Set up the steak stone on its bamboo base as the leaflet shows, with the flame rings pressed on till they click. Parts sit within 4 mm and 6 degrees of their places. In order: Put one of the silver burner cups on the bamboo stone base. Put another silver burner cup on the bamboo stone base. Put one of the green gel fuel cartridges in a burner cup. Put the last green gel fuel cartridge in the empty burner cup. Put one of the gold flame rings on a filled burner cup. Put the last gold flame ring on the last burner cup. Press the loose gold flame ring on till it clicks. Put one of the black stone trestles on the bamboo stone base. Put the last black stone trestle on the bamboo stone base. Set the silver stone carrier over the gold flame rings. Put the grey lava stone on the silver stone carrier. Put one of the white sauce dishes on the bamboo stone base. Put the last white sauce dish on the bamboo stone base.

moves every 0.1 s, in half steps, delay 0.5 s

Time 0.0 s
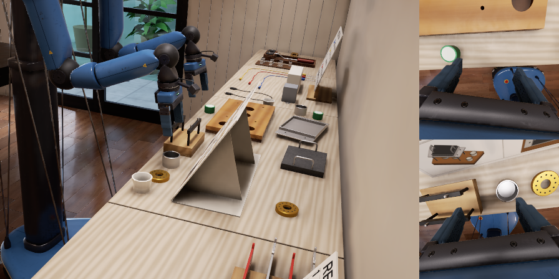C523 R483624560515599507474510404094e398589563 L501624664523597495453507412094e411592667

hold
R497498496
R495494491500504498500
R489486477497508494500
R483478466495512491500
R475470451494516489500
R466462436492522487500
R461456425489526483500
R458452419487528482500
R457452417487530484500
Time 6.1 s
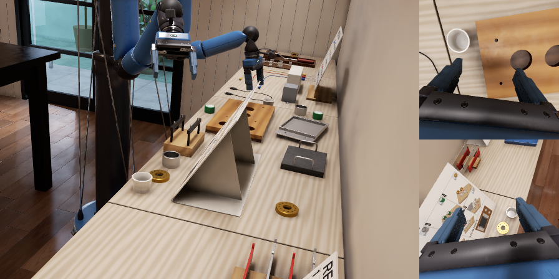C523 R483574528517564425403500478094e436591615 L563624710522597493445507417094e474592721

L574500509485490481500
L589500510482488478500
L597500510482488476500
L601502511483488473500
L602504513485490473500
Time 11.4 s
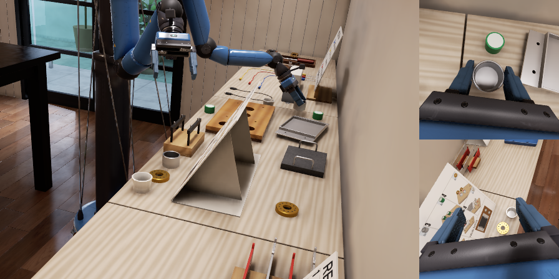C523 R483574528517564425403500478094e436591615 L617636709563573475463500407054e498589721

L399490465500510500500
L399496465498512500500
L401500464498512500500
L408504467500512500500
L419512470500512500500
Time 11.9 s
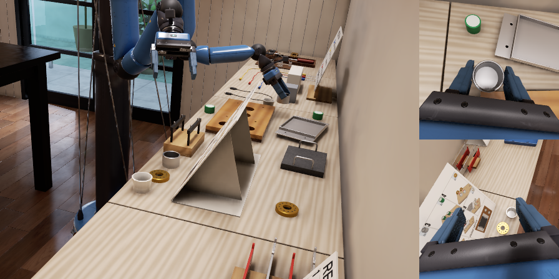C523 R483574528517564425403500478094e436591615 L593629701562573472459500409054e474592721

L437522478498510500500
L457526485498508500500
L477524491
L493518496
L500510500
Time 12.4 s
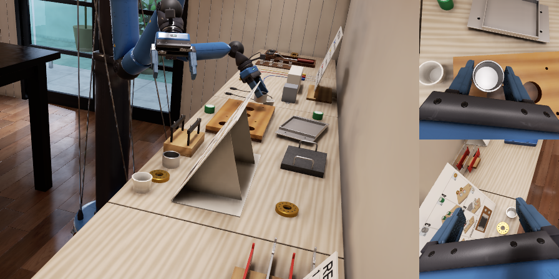C523 R483574528517564425403500478094e436591615 L566628691559574466450501414054e451589725

hold
hold
L498498500
hold
L499502502
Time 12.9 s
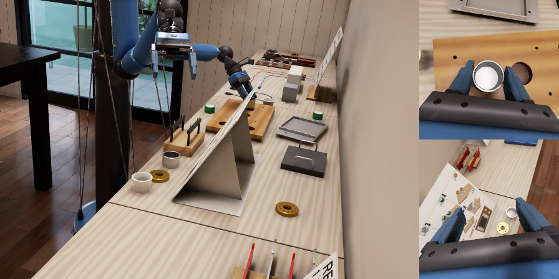C523 R483574528517564425403500478094e436591615 L558635688557573463446500416054e447587726

L499504502
L500508502
L500508502
L500508500
L498510500
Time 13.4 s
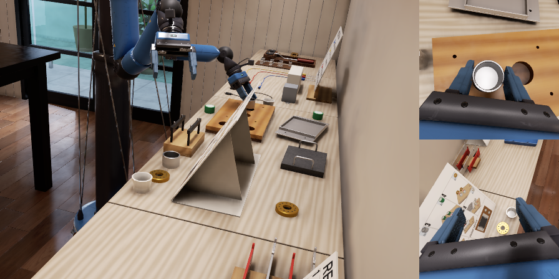C523 R483574528517564425403500478094e436591615 L558635688557573463446500416054e446587726

L498510500
L500508500
L500508500
L500508500
L500510500
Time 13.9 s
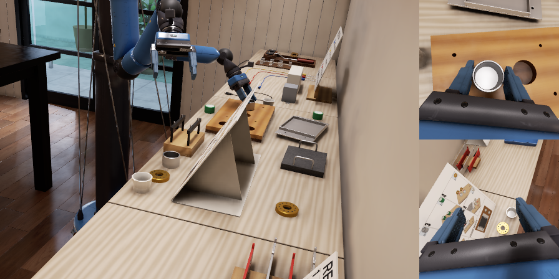C523 R483574528517564425403500478094e436591615 L558637689557573463446500416054e447587726

L500508500
hold
L498502500
hold
hold
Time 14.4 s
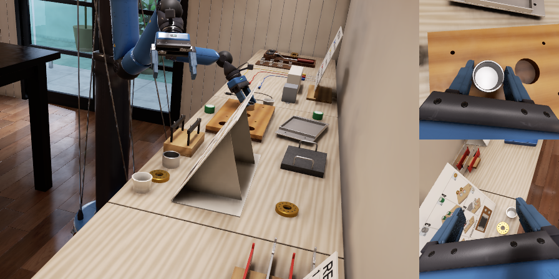C523 R483574528517564425403500478094e436591615 L558640689557573463446500416054e447587726

L500502500500500500516
hold
hold
hold
hold
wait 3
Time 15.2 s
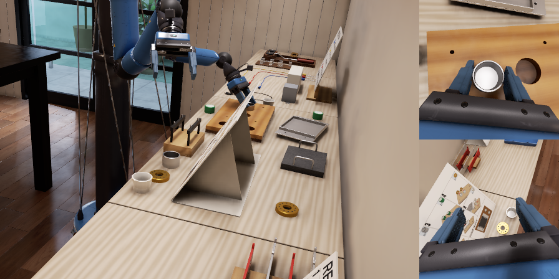C523 R483574528517564425403500478094e436591615 L558641689557573463446500416070e447587726

R500500500501502496500 L498492500
R500502500504506489500 L500482500
R500502500505512478500 L500466502
R501504498509518469500 L502448501
R501506498515524457500 L509430504
R502508500518528448500 L520416506500498498500
R502510501523532443500 L529408510497496497500
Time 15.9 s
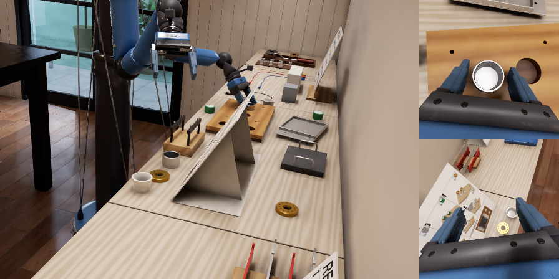C523 R483574528518565426402503479094e435591615 L558640689557573463446500416070e447587726

R504510501527536440500 L536402512497496495500
R504510501531538441500 L541400515497496495500
R502512501534538443486 L543400515497496495500
R503514503536538444500 L543402515497498495500
R501514506538538446500 L543402515497498495500
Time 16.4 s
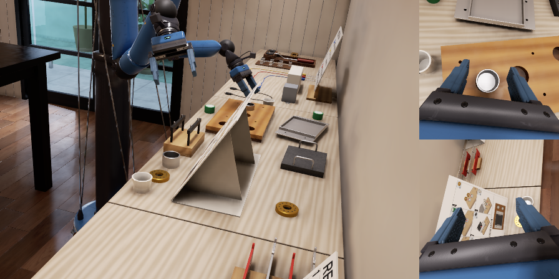C523 R484576528528566430411545507094e433591617 L562619690559572463447500415070e449588725

R501514506541540447500 L541408515497496495500
R501516506544540450500 L538416513499498494500
R499518506544540452500 L531430511499498496500
R500520508545540454500 L525446509
R498522511547542456500 L516464506498500499500
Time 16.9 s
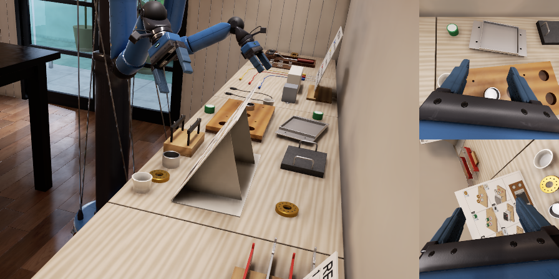C523 R485579528540568438451573548094e432592617 L572595694563568463449500414070e466591721

R498520511549542457500 L509478504
R496522511552542461500 L505490503500500498500
R496524511553542463500
R496526511553542465500
R496528511554542467500
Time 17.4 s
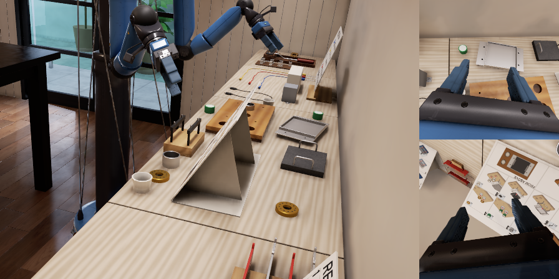C523 R485584530551570450508554584080e431592618 L581575697566565463451500413070e484591720

R497528513556542468500
R495530514557542472500
R493532514558542474500
R494532516558544476500
R492534516561544479500
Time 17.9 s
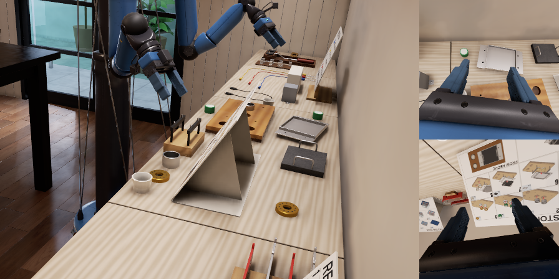C523 R484591533559572464554498584080e430592619 L581574697567564462451500413070e485591720

R492534516561542479500
R491536514561542481500
R489538515562542485500
R487538515563542489500
R487538515563542489500
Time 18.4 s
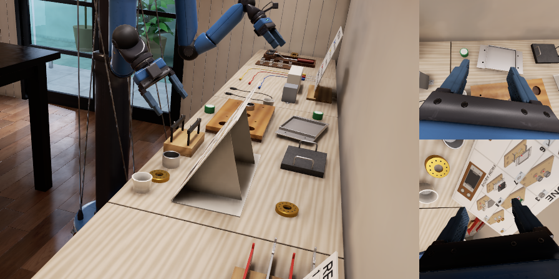C523 R483599537565572478574445539080e429592621 L581574697567564462451500413070e485591720

R487540515564542491500
R487542515565540495500
R487542515565538497500
R487542515566538499500
R487544513562536502500
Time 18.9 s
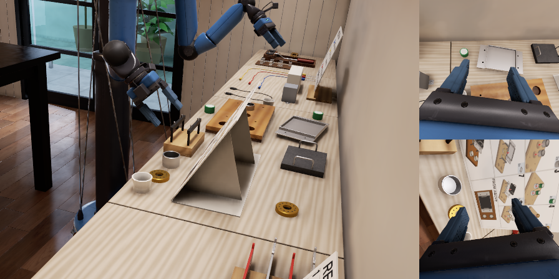C523 R479611542571570494564432464080e429592621 L581574697567564462451500413070e485591720

R489542513558532503500
R492540510548526503500
R498534507536518504500
R501526506523510503500
R503520505511504502500
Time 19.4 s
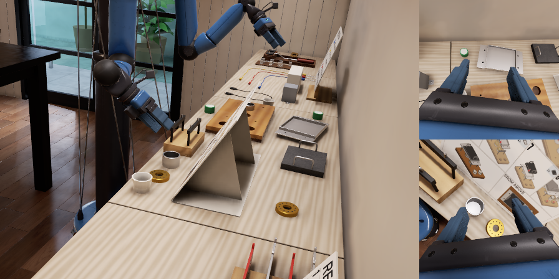C523 R476623546574567510539471413080e429592619 L581574697567564462451500413070e485591720

R503510503
hold
hold
R504504501
R507510502
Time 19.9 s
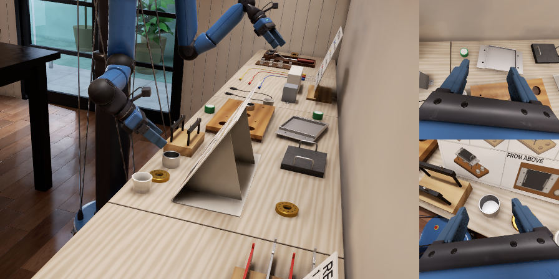C523 R475631548574564519525499403080e429592616 L581574697567564462451500413070e485591720

R514518505
R520524506502498501500
R524530507
R524530507500500500500
R522528507
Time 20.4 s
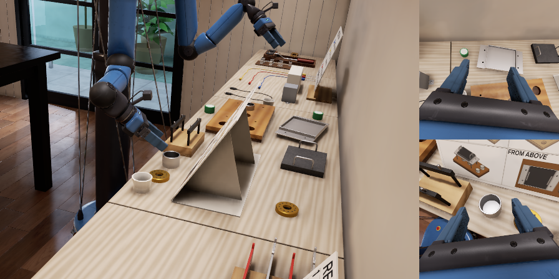C523 R476633548574564519525500403080e429592617 L581574697567564462451500413070e485591720

R520524506
R515518505
R511514504
R506510501
R504506501
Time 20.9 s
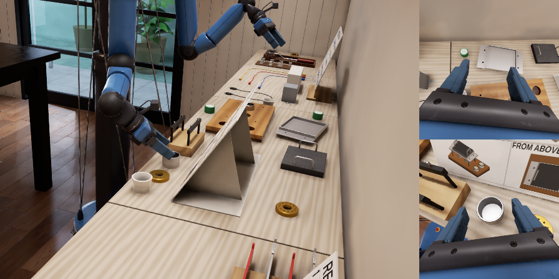C523 R482640550574564520526501403080e430592617 L582574697567564462451500413070e485591720

hold
hold
R500498500500500500460
R500498500500500500460
R500500500500500500460
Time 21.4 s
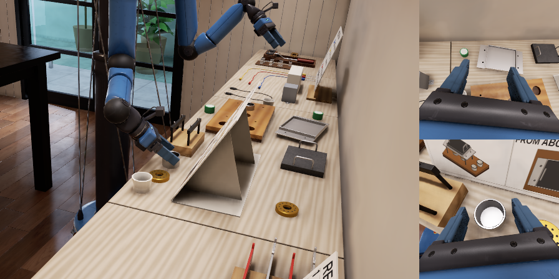C523 R485644551574564520526500403080e430592616 L581574697567564462451500413070e485591720

R500500500500500500460
R500500500500500500460
R500500500500500500490
R500500500500500500490
R500500500500500500490
hold
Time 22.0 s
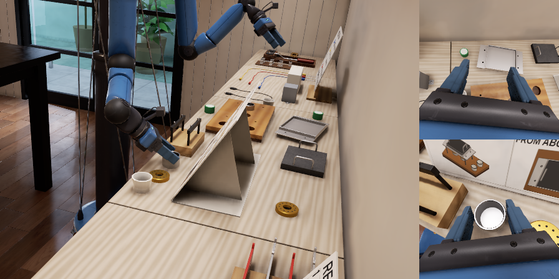C523 R486644551574564520526501403055e430592616 L581574697567564462451500413070e485591720

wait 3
R500492500
R500480500
R502464500
R504448501
R511432502500502500500
R520422507
R533422519
R543428533500496498500
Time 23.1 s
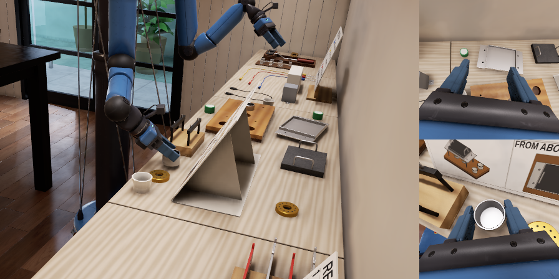C523 R486640551574564520526501403054e430592617 L582574697567564462451500413070e485591720

R550438554500492498500
R556446571500490498500
R558458581501488498500
R556468589501484498500
R553476592500482498500
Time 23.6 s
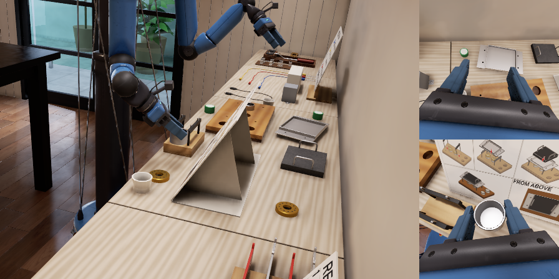C523 R494619556573565520527500404054e430592620 L581574697567564462451500413070e485591720

R551482595500482500500
R550488597502482500500
R548494599501482498500
R547498600501482498500
R547500600500482500500
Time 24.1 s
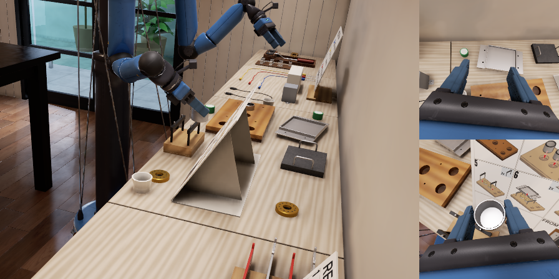C523 R508610577571565529538500408054e427592627 L582574697567564462451500413070e485591720

R546504598500484500500
R546508598500486498500
R544512598501488498500
R544514598502490500500
R544518596500492500500
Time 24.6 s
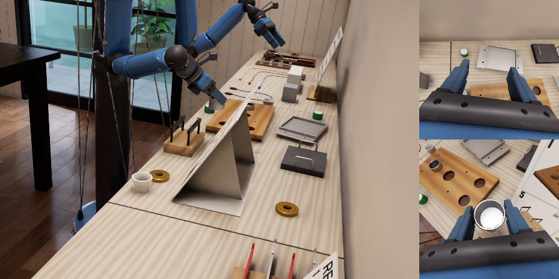C523 R521609604565565540553500415054e422591628 L581574697567564462451500413070e485591720

R544522596500494500500
R544526596500496498500
R543530595
R542534591500502500500
R541540587500506500500
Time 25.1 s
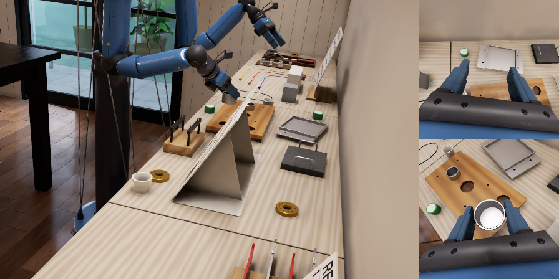C523 R534612632560565547561500421054e423592624 L581574697567564462451500413070e485591720

R539546579500508500500
R535550568500510500500
R527548551500510498500
R518544533500508498500
R510534516
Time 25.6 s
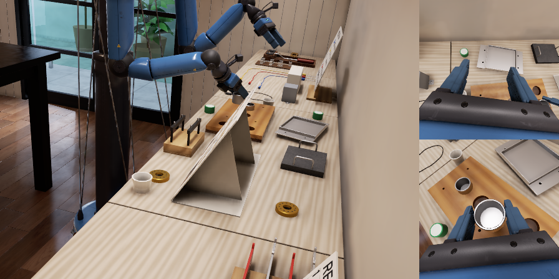C523 R545621657560565547561500421054e431592623 L582574697567564462451500413070e485591720

R505522505500502500500
R502512500
hold
hold
hold
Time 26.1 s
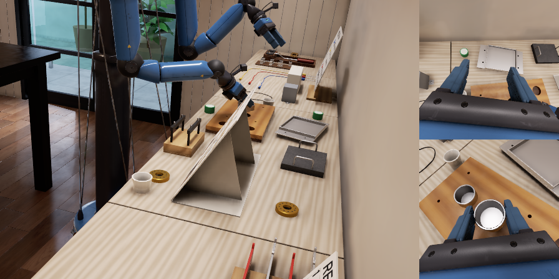C523 R552633670564564542555499417054e437591625 L582574697567564462451500413070e485591720

hold
R500504500
R500508498
R500510498
R498510500
R498508500
R500508500
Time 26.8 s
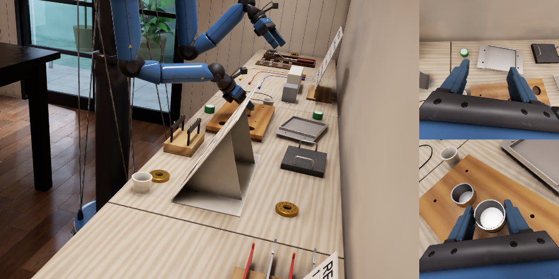C523 R552635670564564542555499416054e437591625 L582574697567564462451500413070e485591720

R500510500
R500510500
R500508500
R500508500
R498508500
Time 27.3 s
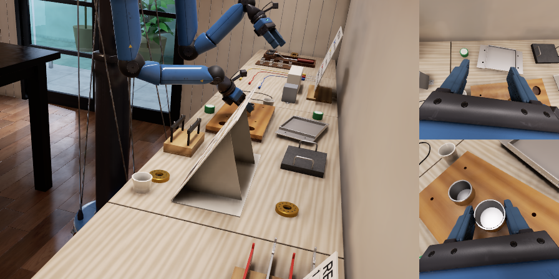C523 R552638670564564542555499417054e437591625 L582574697567564462451500413070e485591720

R498506500
hold
hold
hold
R500500500500500500516
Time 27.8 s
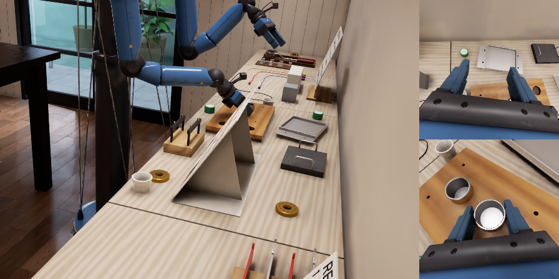C523 R552640670564564542555499416054e438591625 L582574697567564462451500413070e485591720

hold
hold
hold
hold
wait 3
R500492500 L504504501500498500500
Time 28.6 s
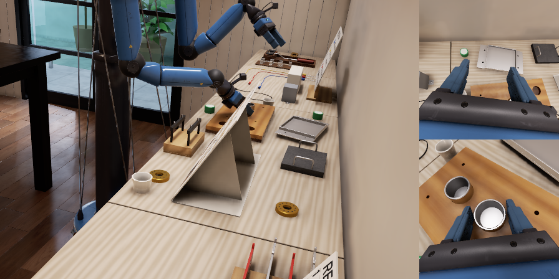C523 R552640670564564542555500416070e438591625 L581574697567564462451500413070e485591720

R498482499 L509512502
R498470499 L517522502500496498500
R499458496 L528532506500494498500
R496450482500504500500 L539546507500492498500
R490446465500506500500 L547556509497490497500
R483442445500510502500 L556564509497490495500
R476442427500512502500 L561572512499488494500
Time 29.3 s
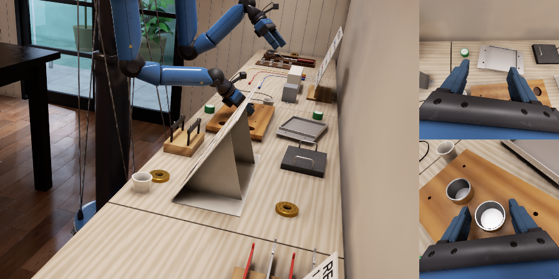C523 R552638670564564542555500416070e437591625 L583575698567564463452500412070e484591720

R474442418500516500500 L562574512499488496500
R473446412500518500500 L564574511499488496500
R472450408500518500500 L564576511499488494500
R472452408500520500500 L562578510499490494500
R471452406500522500500 L562576510499490494500
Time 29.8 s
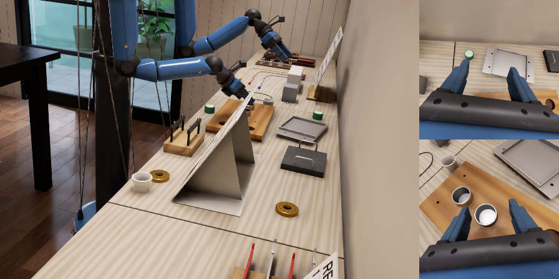C523 R549623660566564538550500413070e430592623 L596590700572562468459500409070e483591720

R471454404498522500500 L562574508499490496500
R470456402498524500500 L557570505499492496500
R470456402500524500500 L550562502499494496500
R469456403500526500500 L539552501
R469458403498526500500 L529540499
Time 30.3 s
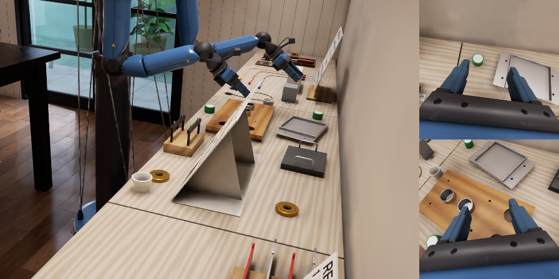C523 R541609636572564527534500406070e421591623 L613612703577558474469500405070e490591720

R468458401498528500500 L518526500
R468456401500528500500 L510514500
R468458401500528500500 L504506499
R470458398500528500500
R470458398500528500500
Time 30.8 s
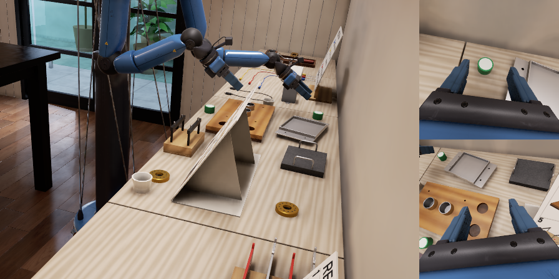C523 R533596609576564510513500401070e419591627 L627629704580556478474500404070e501588720

R468458401498528500500
R469462407498526500500
R473464414500522500500
R477470429500518500500
R481476445500514500500
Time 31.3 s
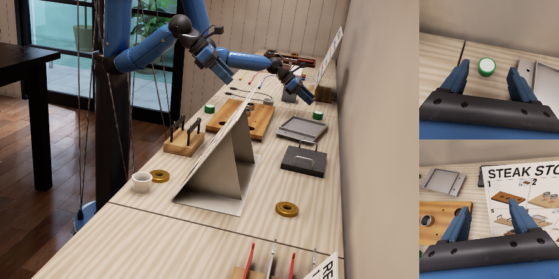C523 R523583579576564489485501401070e426592625 L629632704580556478474500404070e503587719

R487484464498510500500
R493490479498506500500
R498496490
hold
hold
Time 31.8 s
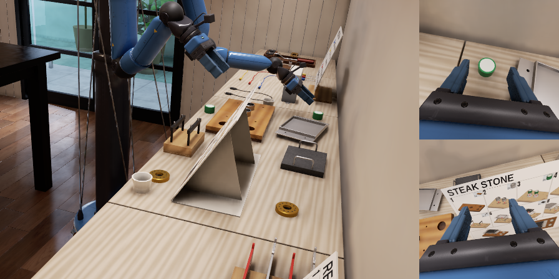C523 R516575560573564475467501405070e434591617 L629632704580556478474500404070e503587719

R500498500 L504502499
L508508498
L516516496
L521522495500498500500
L527526493
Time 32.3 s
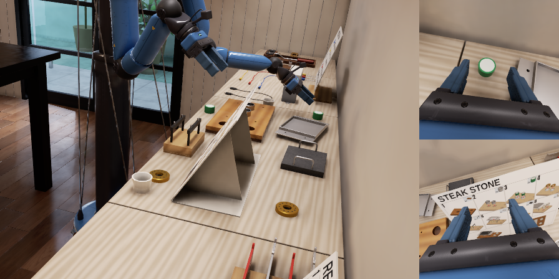C523 R515574556572564472464500407070e435591615 L629632704580556478474500404070e503587719

L527528493
L525524494
L521522493
L515518494
L512512497
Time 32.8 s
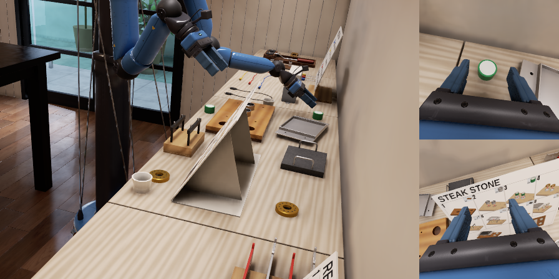C523 R515573556572564472464500407070e435591615 L634637703580556479475500403070e509585719

L508506498
L504506499
L504502499
hold
hold
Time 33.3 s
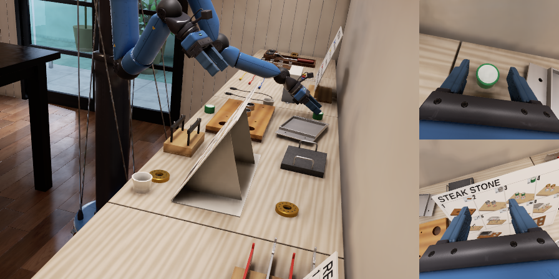C523 R515573556572564472464500407070e435591615 L639642701580556479475500403070e517581718

L498500500500500500460
L498500500500500500460
L500500500500500500460
L500498500
hold
L498500500500500500460
L500500500500500500490
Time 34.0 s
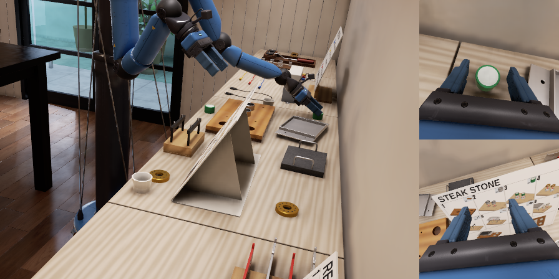C523 R515573556572564472464500407070e435591615 L640643701580556479475500403070e519580718

L500500500500500500490
L500500500500500500490
R500500500
hold
hold
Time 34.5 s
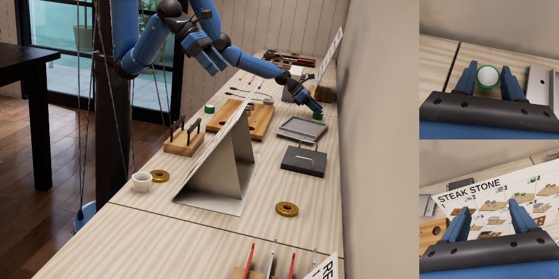C523 R515573556572564472464500407070e435591615 L640643701580556479475500403044e519580718

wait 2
L500494500
L498486500
L496474501
L491462498500502500500
L480452494
L469444491500504498500
L458442489500506498500
L456444490500506500500
L461454491500506500500
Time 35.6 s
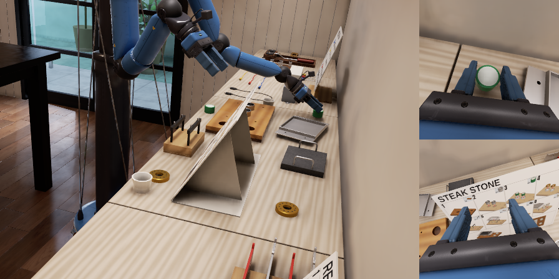C523 R515574556572564472464500407070e435591615 L639638701580556479474500403044e515582718

L470464493
L480476494500504500500
L491486496
L496494499
hold
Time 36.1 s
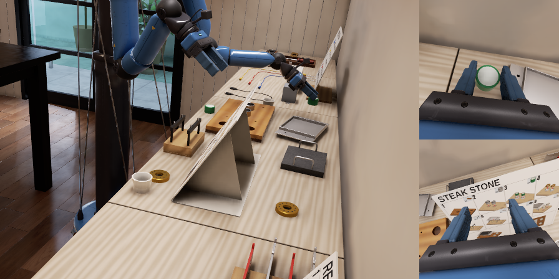C523 R515573556572564472464500407070e435591615 L629624698579556475470500405044e502587718

hold
hold
B499497501
B496492503
B492486504
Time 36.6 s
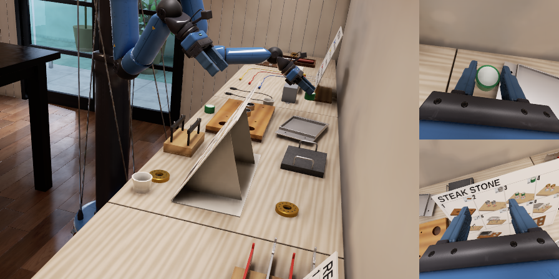C523 R515573556572564472464500407070e435591615 L626620697579556474468500405044e500588719

B489481506
B487476508
B485471509
B483466510
B481463511
B479460513
B477457514
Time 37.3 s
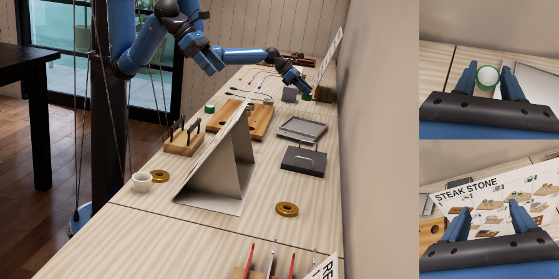C523 R511574553572564473466500406070e429591610 L620620696579556475470500405044e491588714

B477455514
B476454514
B476454514
B476454514
B477455514
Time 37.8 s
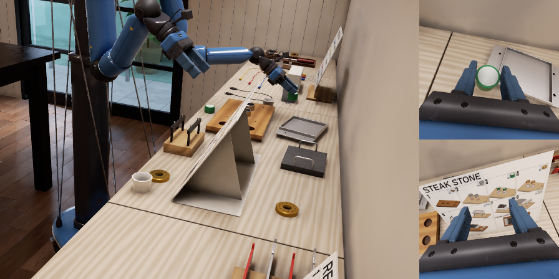C523 R499574542573564477470500405070e414591595 L601620690580556478474500403044e471588702

B477457514
B478459513
B480462512
B483466511
B485470509
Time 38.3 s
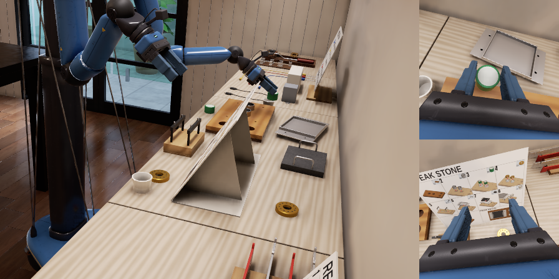C523 R483573528574564481475500403070e396591576 L577620681581556483479500402044e448588687

B487475508
B489480506
B492486505
B495491503
hold
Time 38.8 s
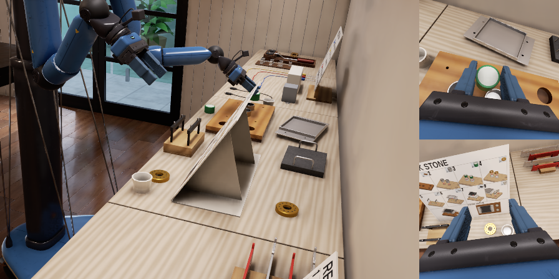C523 R471573516575564484479500402070e383591561 L558620673582556487484500401044e430588673

hold
hold
L504506498
L502512494
L502520492
